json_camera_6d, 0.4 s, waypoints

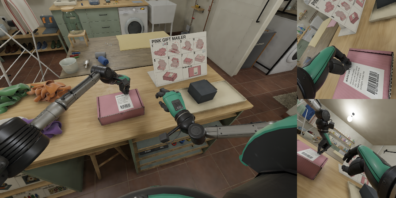R 53 3 559, -31 -7 95, -25 -95 -16, 15, tips 15 32 124, 24 62 125, 6 62 125, -10 40 66, -21 39 59. L -128 -39 702, 0 68 74, -47 65 -60, 0, tips 13 -41 123, 24 -47 125, 5 -50 125, -10 -42 60, -22 -40 55. Base. Head -19 46. Camera 572, 1 -68 -73
{"right": {"position": [0.053, 0.003, 0.559], "rotation": [-0.915, 0.290, -0.281, -0.254, -0.954, -0.159], "gripper": 0.015, "thumb": [0.015, 0.032, 0.124], "index": [0.024, 0.062, 0.125], "middle": [0.006, 0.062, 0.125], "ring": [-0.010, 0.040, 0.066], "little": [-0.021, 0.039, 0.059]}, "left": {"position": [-0.128, -0.039, 0.702], "rotation": [0.884, 0.345, -0.314, -0.467, 0.651, -0.598], "gripper": 0.000, "thumb": [0.013, -0.041, 0.123], "index": [0.024, -0.047, 0.125], "middle": [0.005, -0.050, 0.125], "ring": [-0.010, -0.042, 0.060], "little": [-0.022, -0.040, 0.055]}, "base": [0.000, 0.000, 0.000], "head": [-0.328, 0.798]}

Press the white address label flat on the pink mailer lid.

{"right": {"position": [0.052, 0.003, 0.560], "rotation": [-0.915, 0.290, -0.281, -0.254, -0.954, -0.158], "gripper": 0.015, "thumb": [0.015, 0.032, 0.124], "index": [0.024, 0.062, 0.125], "middle": [0.007, 0.061, 0.125], "ring": [-0.010, 0.040, 0.066], "little": [-0.022, 0.039, 0.058]}, "left": {"position": [-0.146, -0.040, 0.690], "rotation": [0.885, 0.345, -0.313, -0.466, 0.649, -0.602], "gripper": 0.000, "thumb": [0.019, -0.078, 0.103], "index": [0.018, -0.031, 0.116], "middle": [0.003, -0.032, 0.114], "ring": [-0.010, -0.043, 0.058], "little": [-0.021, -0.041, 0.053]}, "base": [0.000, 0.000, 0.000], "head": [-0.327, 0.798]}
